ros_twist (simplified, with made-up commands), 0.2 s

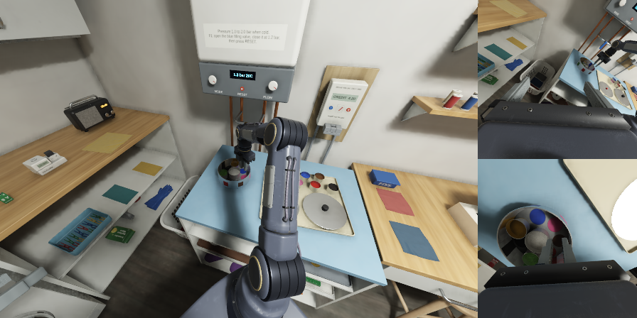R 482 -485 884, 0 0 -100, -100 2 0, 18. L 396 231 1088, 58 -70 -41, -61 -71 35, 110. Base. Head -41 41. Camera 35 -56 1488, 56 -50 -66, -66 -75 0

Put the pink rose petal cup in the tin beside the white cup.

right_twist: {linear: {x: -0.179, y: -0.148, z: 0.001}, angular: {x: 0.01, y: 0.01, z: -0.23}}
right_gripper: {position: 0.015}
left_twist: {linear: {x: -0.002, y: -0.001, z: 0.001}, angular: {x: 0.00, y: 0.00, z: 0.00}}
left_gripper: {position: 0.110}
cmd_vel: {linear: {x: 0.000, y: 0.000}, angular: {z: 0.00}}
head: {pan: 0.00, tilt: 0.00}
